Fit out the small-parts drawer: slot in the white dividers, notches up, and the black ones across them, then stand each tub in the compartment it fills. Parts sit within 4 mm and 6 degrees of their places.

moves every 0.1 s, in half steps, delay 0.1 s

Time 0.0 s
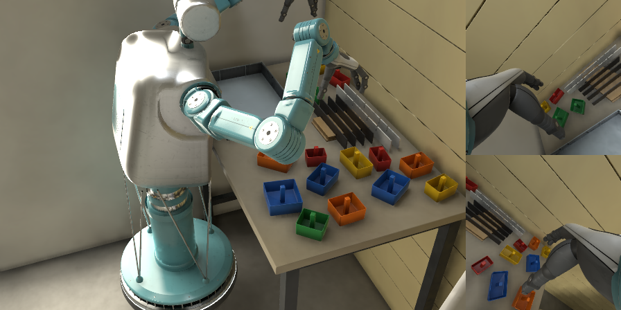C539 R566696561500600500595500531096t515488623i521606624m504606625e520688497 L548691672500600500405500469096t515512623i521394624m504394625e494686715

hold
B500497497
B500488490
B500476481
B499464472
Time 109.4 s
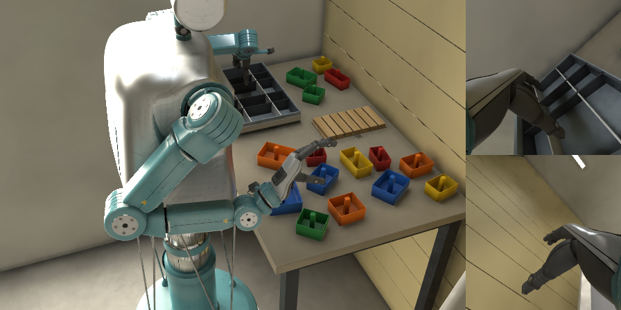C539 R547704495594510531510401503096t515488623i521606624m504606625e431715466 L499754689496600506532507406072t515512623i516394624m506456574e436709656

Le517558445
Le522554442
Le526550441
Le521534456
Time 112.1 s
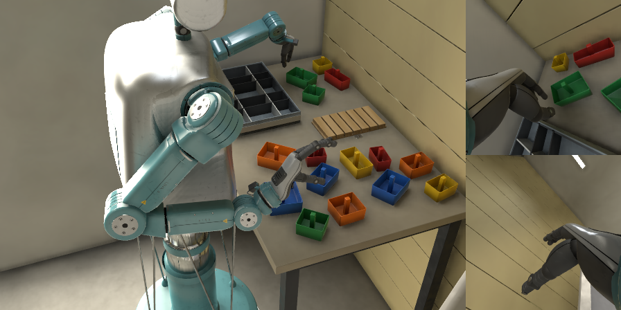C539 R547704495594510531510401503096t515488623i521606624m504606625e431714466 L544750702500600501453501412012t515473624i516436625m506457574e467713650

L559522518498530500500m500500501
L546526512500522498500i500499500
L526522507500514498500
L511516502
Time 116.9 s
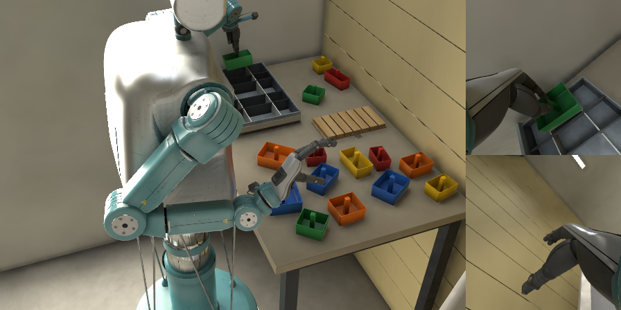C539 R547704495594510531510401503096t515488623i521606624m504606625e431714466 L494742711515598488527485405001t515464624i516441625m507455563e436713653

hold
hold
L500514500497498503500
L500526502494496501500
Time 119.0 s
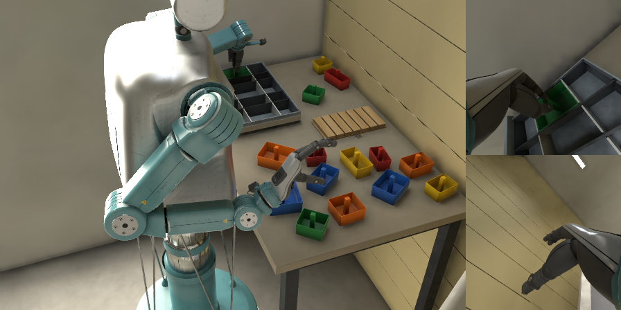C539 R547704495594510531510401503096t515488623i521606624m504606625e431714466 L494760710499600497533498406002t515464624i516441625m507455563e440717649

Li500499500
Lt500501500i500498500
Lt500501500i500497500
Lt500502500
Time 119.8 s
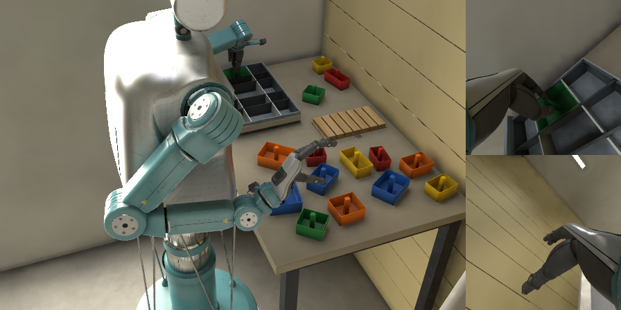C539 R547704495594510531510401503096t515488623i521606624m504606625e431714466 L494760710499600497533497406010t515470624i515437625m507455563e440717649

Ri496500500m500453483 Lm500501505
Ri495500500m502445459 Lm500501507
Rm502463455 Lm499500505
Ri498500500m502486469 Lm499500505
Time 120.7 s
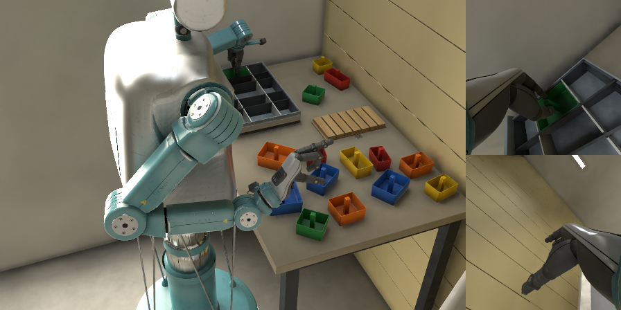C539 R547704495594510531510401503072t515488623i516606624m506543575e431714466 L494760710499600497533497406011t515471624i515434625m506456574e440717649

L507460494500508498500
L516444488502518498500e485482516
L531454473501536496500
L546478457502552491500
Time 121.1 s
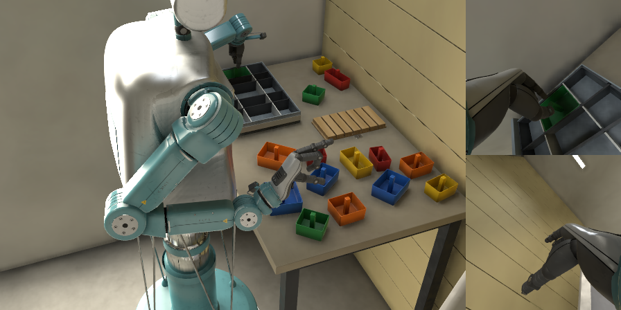C539 R547704495594510531510401503072t515488623i515606624m506543575e431714466 L496752708500600498527498404011t515471624i515434625m506456574e439715651

L553496445504560489500
L556500437506562489500
L554500429505562487500
L550500421506562482500
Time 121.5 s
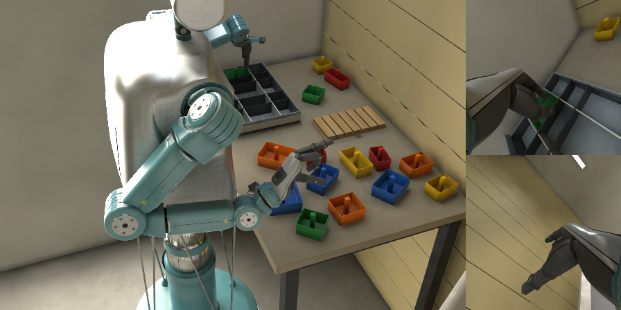C539 R547704495594510531510401503072t515488623i515606624m506543575e431715466 L507749697506600499486500401011t515471624i515434625m506456574e432715649

L547502414510562479500e453500482
L543502409511560477500e453498482
L538502402513558475500
L533502399514554472500
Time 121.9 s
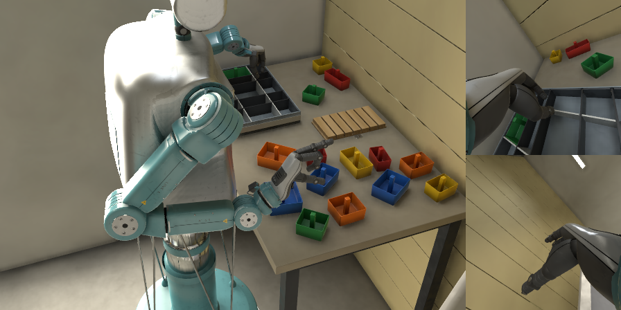C539 R547704495594510531510401503072t515488623i515606624m506543575e431715466 L517749679520598501445512417011t515471624i515434625m506456574e423716645

L528502395515552468500
L521504393517548466500
L513504393520544461500
L505504392523540454500
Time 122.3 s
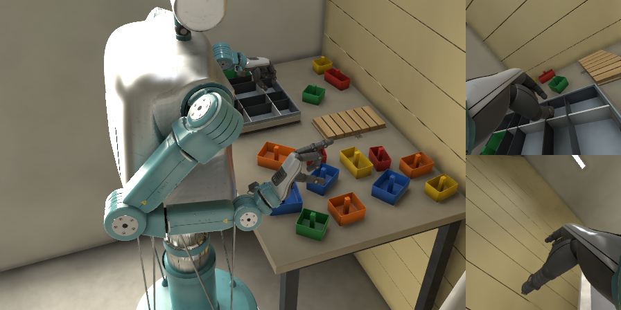C539 R547704495594510531510401503072t515488623i515606624m506543575e431715466 L524749657541591501423535446011t515471624i515434625m506456574e413717637

L494492399524532450500
L484474407525524447500
L478448421524516450500
L472426439522508452500
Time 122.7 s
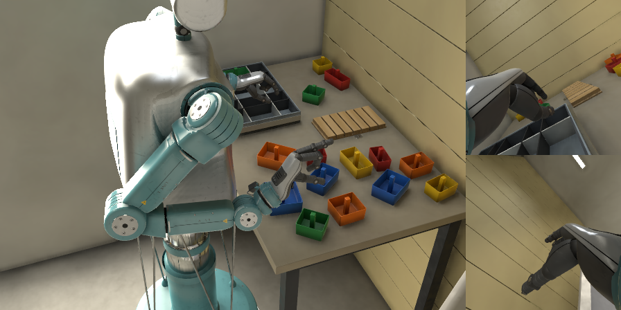C539 R547704495594510531510401503072t515488623i515606624m506543575e431715466 L524746636570571503432568474011t515471624i515434625m506456574e403721619

L467412454521500454500
L461408463519494457500
L457408473518490459500
L453408482518486461500
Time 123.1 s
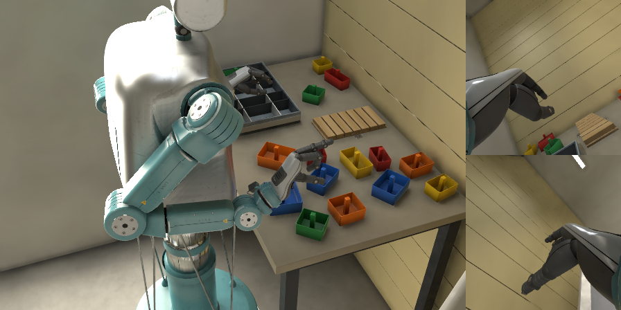C539 R547704495594510531510401503072t515488623i515606624m506543575e431715466 L518728625589543511458590487011t515471624i515434625m506456574e396720600

L453416490515482464500
L454428496512482469500
L465448498509486477500
L479468498507492486500
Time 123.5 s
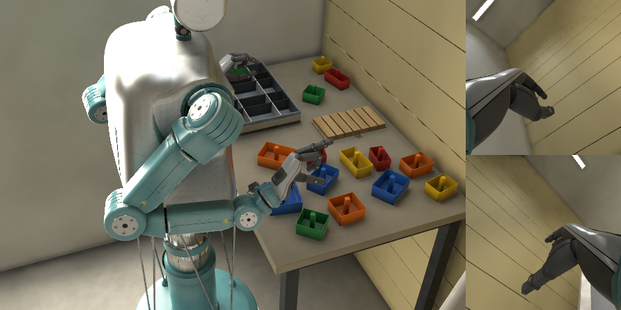C539 R547704495595510531510401503072t515488623i515606624m506543575e431715466 L508709623595517526484598494011t515471624i515434625m506456574e394715582

L490484500503496493500
hold
hold
hold
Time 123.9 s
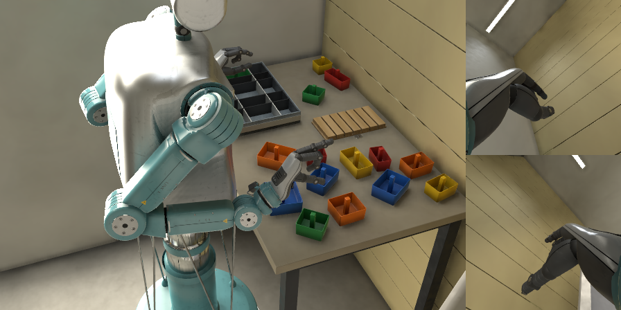C539 R547704495594510531510401503072t515488623i515606624m506543575e431715466 L505704623595510530490599497011t515471624i515434625m506456574e394714578

B500501501
B501504509
B503508521
B504514534
B505519546
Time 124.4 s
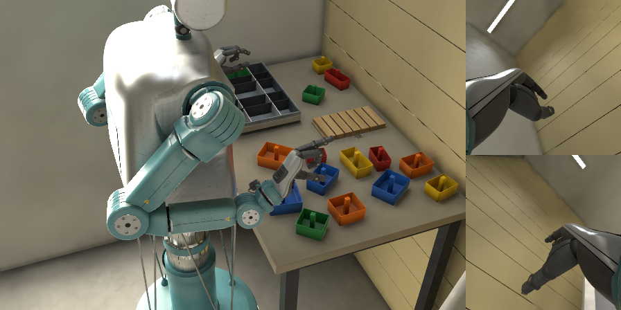C539 R548704499593510534510401504072t515488623i515606624m506543575e433715467 L502704626594510533490599496011t515471624i515434625m506456574e393714578

B506523556
B507527564
B508529569
B508530572
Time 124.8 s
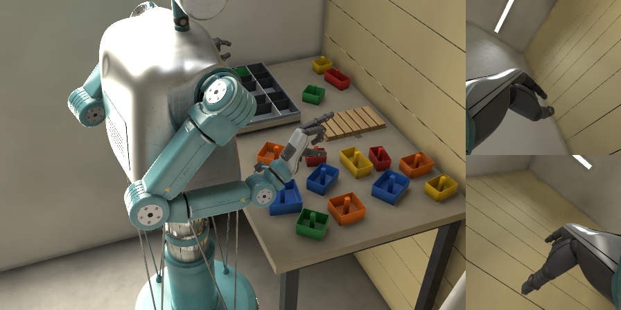C539 R552704526587510549509401505072t515488623i515606624m506543575e443715475 L485704643587510548491599495011t515471624i515434625m506456574e385714578

B508530573
B507530571
L500500500 B507528567
B507525561
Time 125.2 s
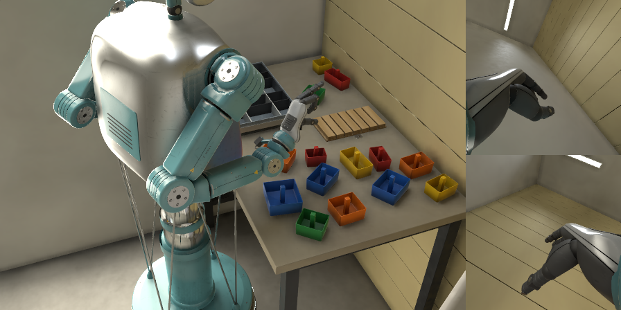C539 R550704563573510567508401507072t515488623i515606624m506543575e456715489 L459704662574511566492599493011t515471624i515434625m506456574e376714576

B506521552
B504517541
B503512530
B502507517
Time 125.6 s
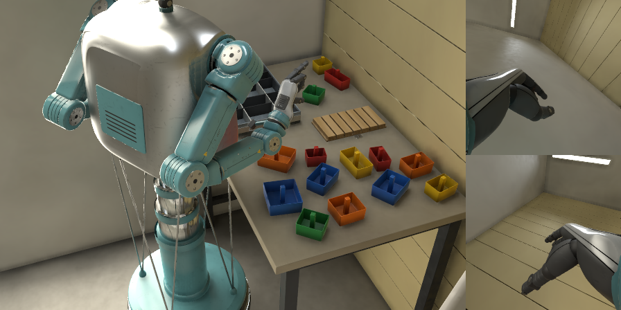C539 R543704588561510578506401508072t515488623i515606624m506543575e462715500 L437704671562511577494599492011t515471624i515434625m506456574e370714573

hold
hold
hold
hold
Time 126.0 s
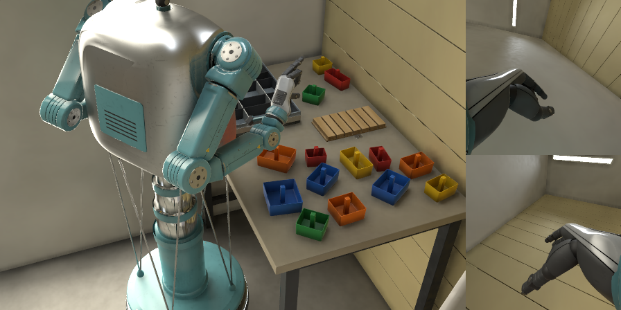C539 R541704593559510580506401508072t515488623i515606624m506543575e463715502 L433704672560510579494599491011t515471624i515434625m506456574e368714572

hold
R506506509499500504500t500504501i500496501
R514512519496498509500t500510501i500491501
R527526537493496514500t500512501i500488501
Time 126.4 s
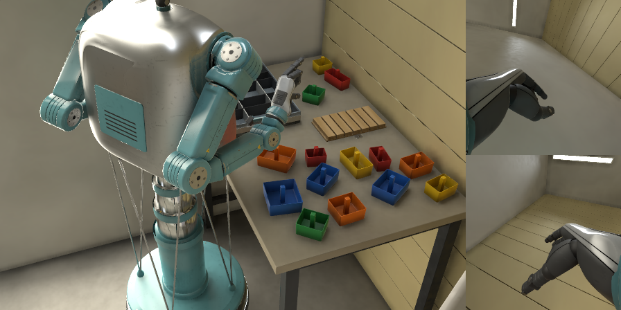C539 R542705593559511580507401509070t515489623i516604624m506543575e464715502 L433704672560510579494599491011t515471624i515434625m506456574e369714572

R538538551488494521500t500513500i500487500
R544550562483494524500t500512500i500487500
R548556569477494528500t500512500i500487500
R547556576473492528500t500513500i500487500
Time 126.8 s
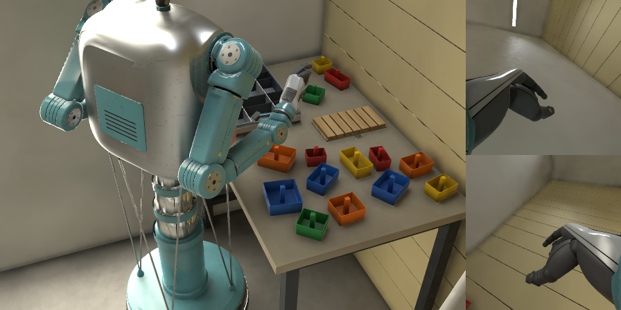C539 R549713603553526581520404517046t515505624i516587625m506543575e474723506 L433704672560510579494599491011t515471624i515434625m506456574e369714572

R544552578470490529500t500512500i500488500
R541550583464490531500t500510500i500488500
R537548586460490531500t500509500i500490500
R534542581452490531500t500509500i500496500
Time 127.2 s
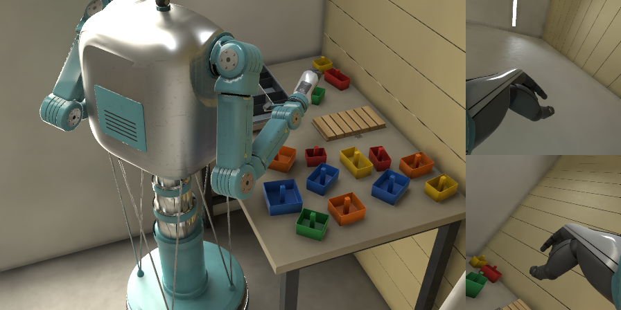C539 R558725620540553575538416539023t515519624i516572625m506543574e495731513 L433704672560510579494599491011t515471624i515434625m506456574e369714572

R533536568445492529500t500500499i500498500
R537526545442498523500t501509498i501489498m500500498
R542518522441502519500t500503500i500498500m500501500
R552510495438508516500t500508499i500494498m500500499
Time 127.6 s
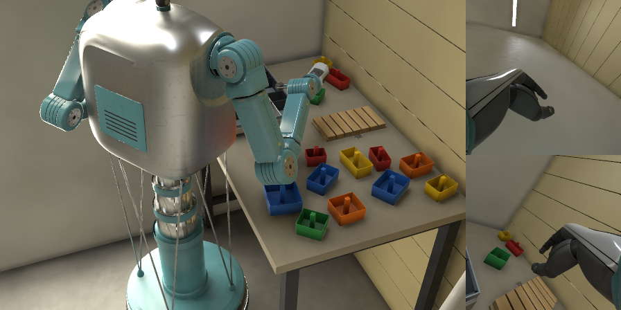C539 R565734634523583551550445567013t515526624i516564625m506543574e523732527 L433704672560511579494599491011t515471624i515434625m506456574e369714572

R563506472439512513500t499498501i499504501m500500501
R574506453447514512500t499498501
R580510444457514509500
R583516439467512507500t500499500
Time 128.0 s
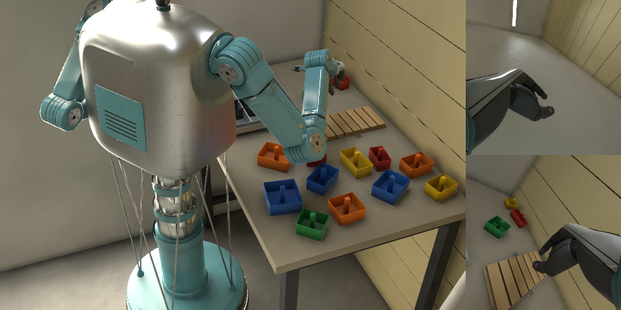C539 R578737627515598510560482578010t515529624i516564625m506543574e542724539 L433704672560510579494599491011t515471624i515434625m506456574e369714572

R585520438477510507500
R584522436485508505500
R582526435489508506500
R578528434493508506500
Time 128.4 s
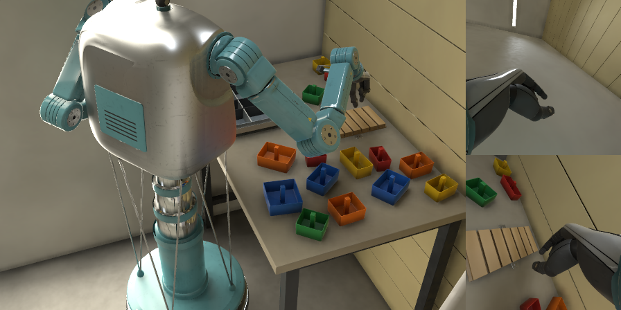C539 R596741613510599491566501575011t515528624i515565625m506543574e549717536 L433704672560510579494599491011t515471624i515434625m506456574e369714572

R577528430497508505500
R576526426498510502500
R573522424500510502500
R571516421502510502500
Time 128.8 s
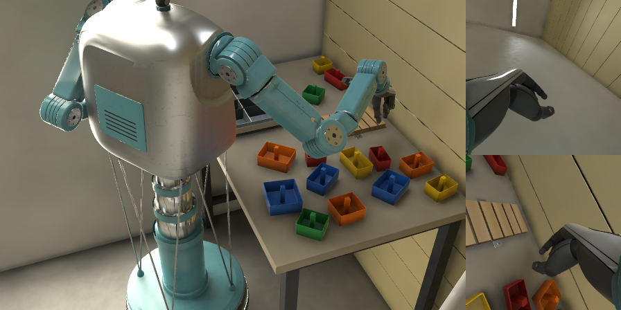C539 R612747598505599487570506571011t515528624i515565625m506543574e552713530 L433704672560510579494599491011t515471624i515434625m506456574e369714572

R568512417504510501500
R563510414504510499500
R561508413504512499500
R558510409504514499500
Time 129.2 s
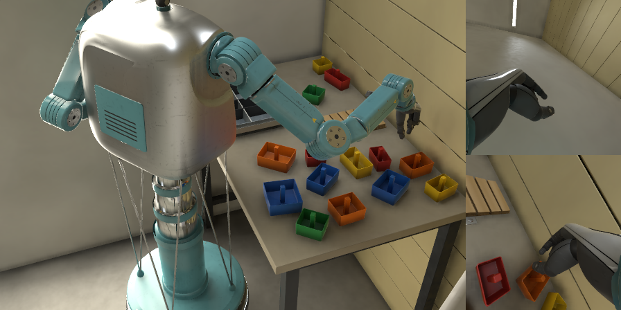C539 R626749580503599489575505566011t515528624i515565625m506543574e553709523 L433704672560510579494599491011t515471624i515434625m506456574e369714572

R554514408506514501500
R546518404509514502500
R543518405509516502500
R536518412507514503500
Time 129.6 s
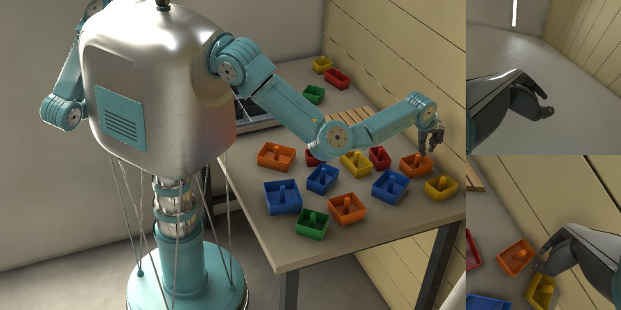C539 R637752561501600494581503558011t515528624i515565625m506543574e553706518 L433704672560510579494599491011t515471624i515434625m506456574e369714572

R528516424506512501500
R519510447504510499500
R512506469502506498500
R505502487
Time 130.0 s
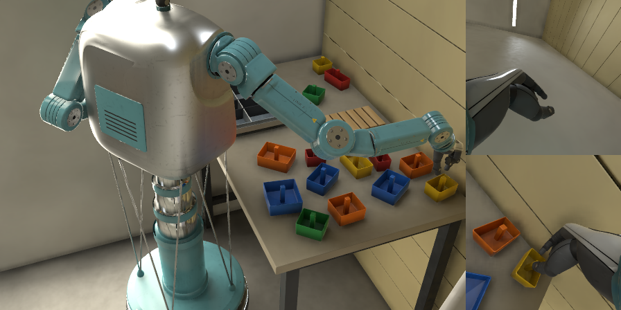C539 R643755545499600499586501550011t515528624i515565625m506543574e554704516 L433704672560510579494599491011t515471624i515434625m506456574e369714572

R501502496500502500500
hold
hold
R500510500
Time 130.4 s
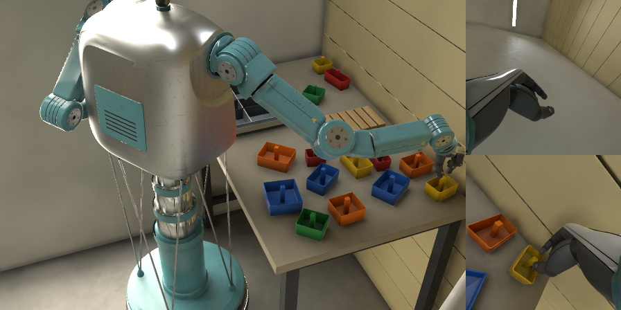C539 R644756543500600500587500549011t515528624i515565625m506543574e554704516 L433704672560510579494599491011t515471624i515434625m506456574e369714572

R500520500t500503500i500497500
R500524500t500505500i500495500
R500524500i500495500
R500520500t500504500i500494500
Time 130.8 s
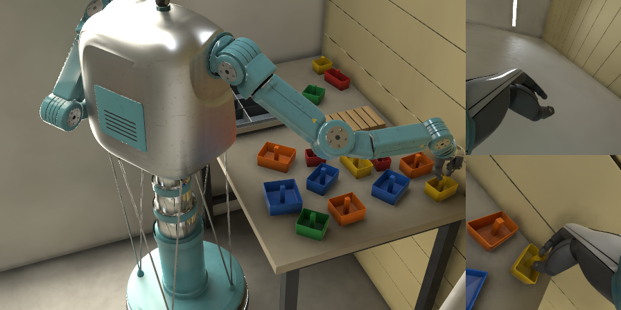C539 R644759543500600500587500549008t515531624i516562626m506543574e554705517 L433704672560510579494599491011t515471624i515434625m506456574e369714572

R500514500t500504500i501494500
Rt500502500i500499500
Rt501503499i501496498
Rt501507498i501492497m500500497
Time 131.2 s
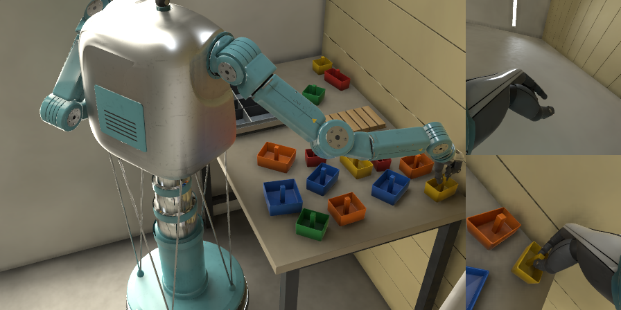C539 R644762543500600500587500549003t515533625i516559626m506543574e554705519 L433704672560510579494599491011t515471624i515434625m506456574e369714572

Rt501510497i502489496
R500498500m500500497
R500488500t501510497m500500497
R500472500m500500497
R498444502i501490497m500500497
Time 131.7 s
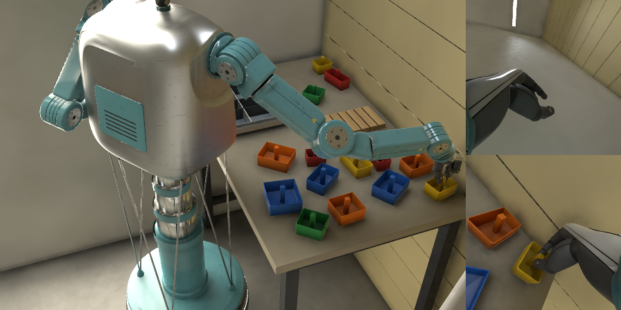C539 R644761543500600500587500549002t515534624i516557625m506544571e554705518 L433704672560510579494599491011t515471624i515434625m506456574e369714572

R491422506500496500500
R471412519500484498500m500500497
R450416534500472498500 Li500501500
R429436548502462498500m500500497
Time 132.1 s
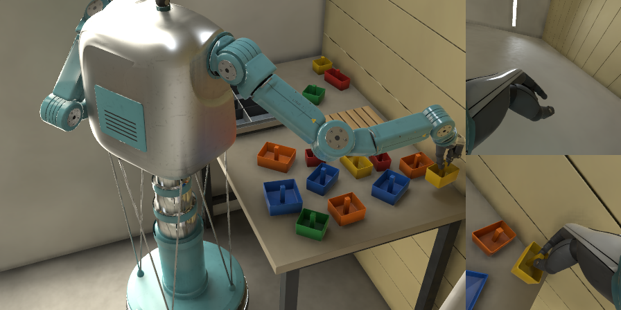C539 R641747545501600499585500553002t515534624i516557626m506544567e553702512 L433704672560510579494599491011t515471624i515434625m506456574e369714572

R416460557501454496500
R409482561500450498500m500501497
R405496562500448498500
R404500564502446498500
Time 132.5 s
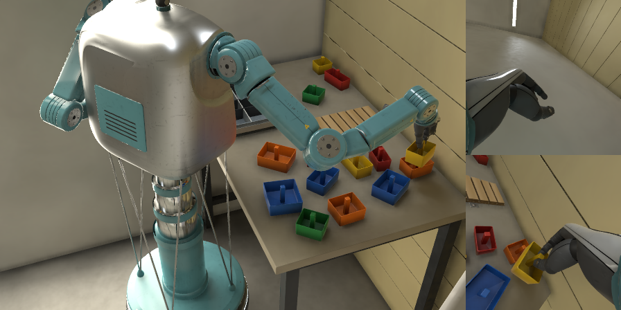C539 R625737556504600500564498577002t515534624i516557626m506544564e547704505 L433704672560510579494599491011t515471624i515435625m506456574e369714572

R404502564503446497500
R406502564503448497500
R406502566503448497500
R406502566503446497500
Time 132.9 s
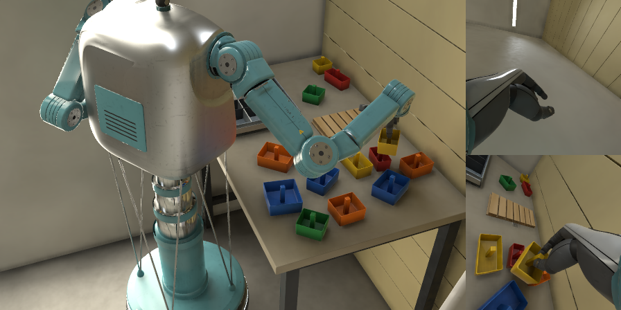C539 R605737570507600502531496595002t515534624i516557626m506545563e542707504 L433704672560510579494599491011t515471624i515435625m506456574e369714572

R406502564504446499500
R406502564504448499500
R406500564504448499500
R406500566504448499500
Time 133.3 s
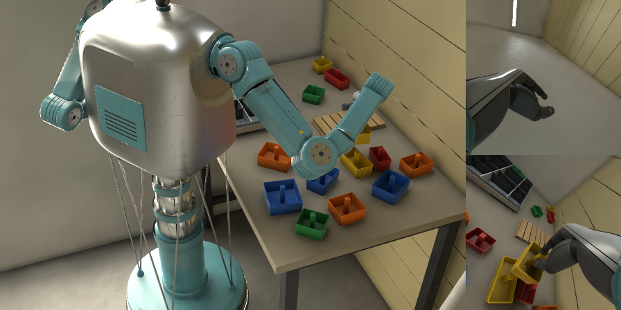C539 R585737584507600507493494600002t515534624i516557626m506545563e542709505 L433704672560510579494599491011t515471624i515435625m506456574e369714572

R408500565506448499500
R407500563506448499500e519512541
R407500563506448499500e519516551
R407500563504448501500e522516561
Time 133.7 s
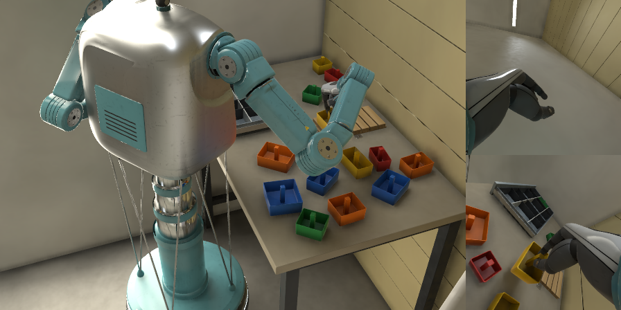C539 R565737597505599512456492589002t515534624i516557626m506545563e546710511 L433704672560510579494599491011t515471624i515435625m506456574e369714572

R407500563504448501500e519518569
R407500563504448501500e513524579
R407500563504448501500
R410500565505448503500
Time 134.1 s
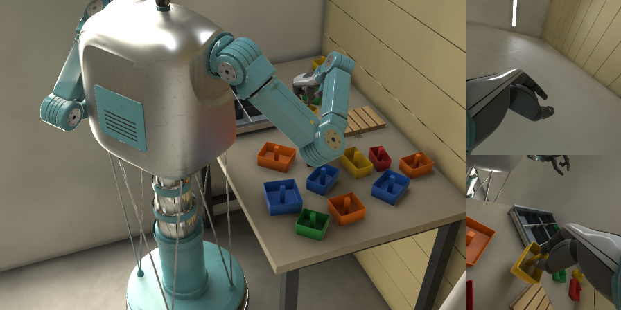C539 R545737611500599516425490566002t515534624i516557626m506545563e550714525 L433704672560510579494599491011t515471624i515435625m506456574e369714572

R410500565505450503500
R409498563505450503500
R407498563505450503500
R407500563505448503500
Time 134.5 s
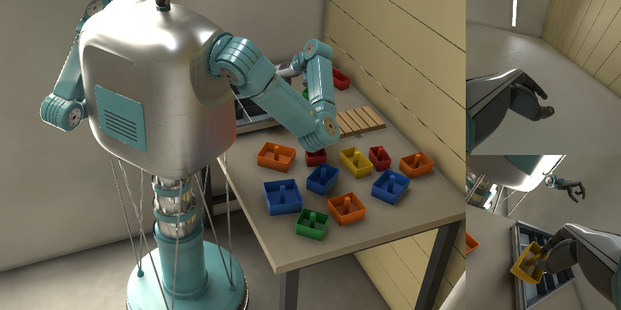C539 R525737625493598517407487533002t515534624i516557626m506545563e549718547 L433704672560510579494599491011t515471624i515435625m506456574e369714572

R410500565505448503500
R410504565505450503500
R411508563503452503500
R420518554503456503500e461478593
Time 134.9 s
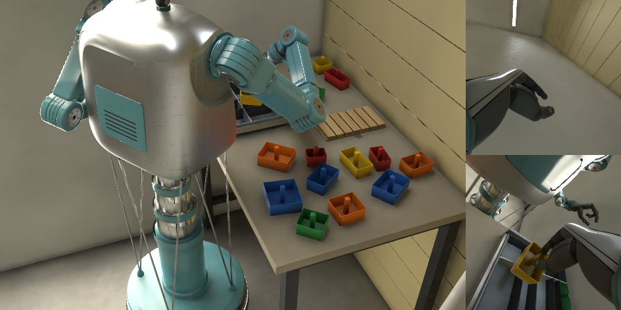C539 R506738639484597516401485495002t515534624i516557626m506545563e543718571 L433704672560510579494599491011t515471624i515435625m506456574e369714572

R434524545502464502500e473470573
R459526529502478502500e487476544
R483520514502490502500e496486519
R497512503e501496504
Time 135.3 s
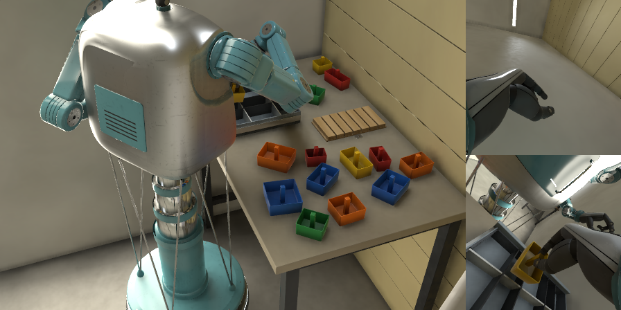C539 R491742649479597512406483469002t515534624i516557626m506545563e537713587 L433704672560511579494599491011t515471624i515435625m506456574e369714572

R500504500
hold
R500500500
R500502500
R498512500
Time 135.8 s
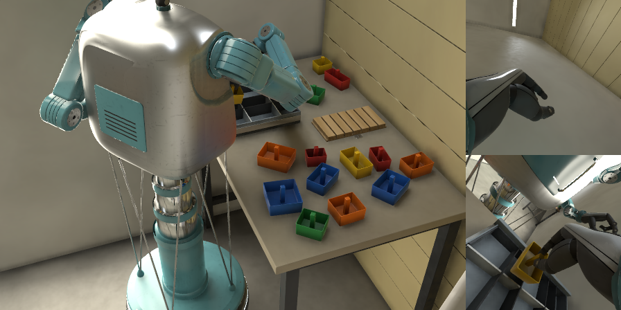C539 R491744649478597512407483468002t515534624i516557626m506545563e537712587 L433704672560510579494599491011t515471624i515435625m506456574e369714572

R496522499
R496524499502500502500
R500522500
R507514496
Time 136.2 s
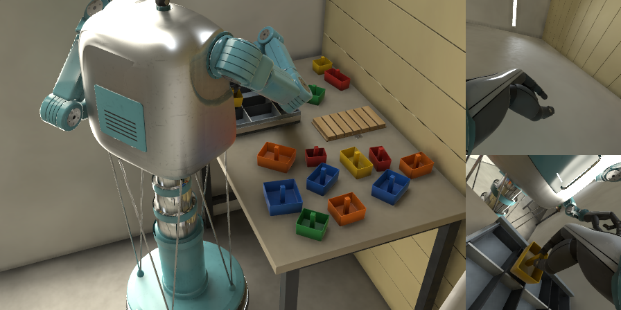C539 R490748649478597513407483468002t515534624i516557626m506545563e536714587 L433704672560510579494599491011t515471624i515435625m506456574e369714572

R509506494500500498500
R503504497497500495500
R497508503494500489500
R487516507490500482500
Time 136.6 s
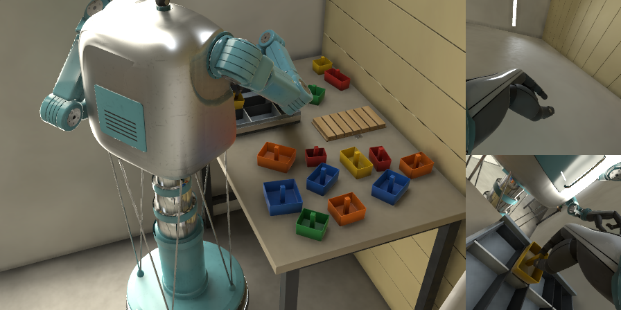C539 R491750648479597512407484468002t515534624i516557626m506545563e536714586 L433704672560510579494599491011t515471624i515435625m506456574e369714572

R480526511489500476500
R480538511488500474500
R482542510489500478500
R489534506
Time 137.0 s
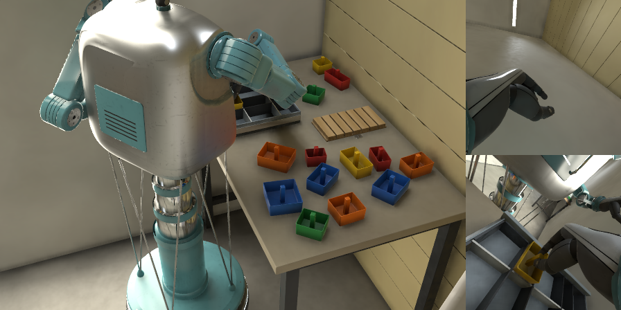C539 R489756650495600504405496469002t515534624i516557626m506545563e532712592 L433704672560510579494599491011t515471624i515435625m506456574e369714572

R496524501
R500514498
hold
hold
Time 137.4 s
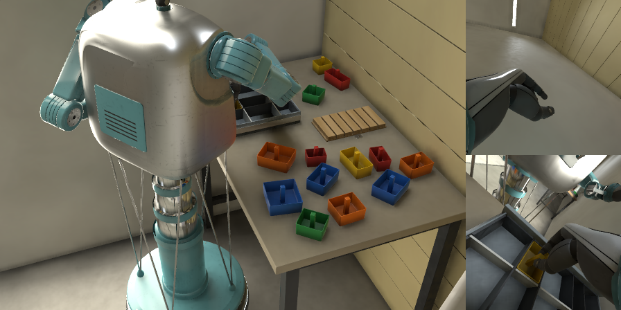C539 R488761651500600501405500469002t515534624i516557626m506545563e529712594 L433704672560510579494599491011t515471624i515435625m506456574e369714572

R500500500t500508498i501493498
R500498500t500503499i500498499
Rt500499500i500501500
Rt500499500i500501500
Rt500498500i500502500
Rt500498500i499502500
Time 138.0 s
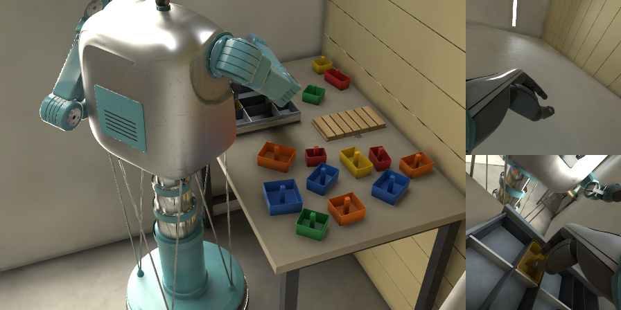C539 R487761651500600501405500469005t515532624i516559626m506545563e529712594 L433704672560510579494599491011t515471624i515435625m506456574e369714572

Rt500495500i499507500m500500502
Rt500496500
R500494500t500499500m500499507
R500484500i500501500m500499504
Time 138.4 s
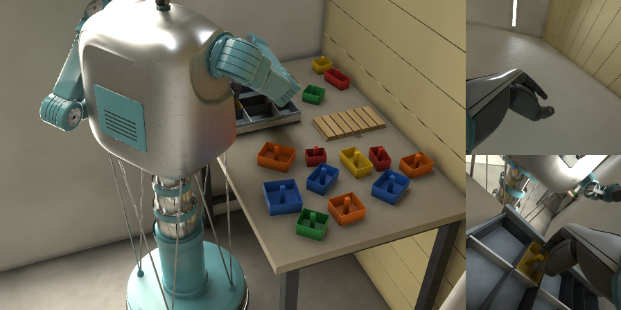C539 R487761651500600501405500469012t515528624i515565626m506545565e529712594 L433704672560510579494599491011t515471624i515435625m506456574e369714572

R507464496500506498500m500499506
R518442488498516498500m500500505
R535438474500530500500m500500505
R555452459500546500500m500500502
